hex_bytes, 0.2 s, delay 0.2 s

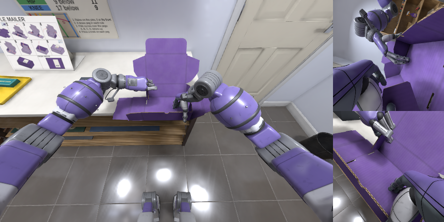R 65 457 298, -8 95 -31, -37 26 89, 93, tips 16 -5 124, 21 101 125, 4 104 125, -13 102 122. L -83 421 422, 45 73 51, -89 35 29, 27, tips 17 -18 106, 16 -75 107, 6 -44 74, -10 -40 66. Base. Head 0 56. Camera 491, 0 83 56, 100 0 0

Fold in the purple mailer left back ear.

8008008008008008000AE8008008008008008007F87F280D8008008007FB7B591376582382CBC57F47F5803800800800800800800800800800800800800800800
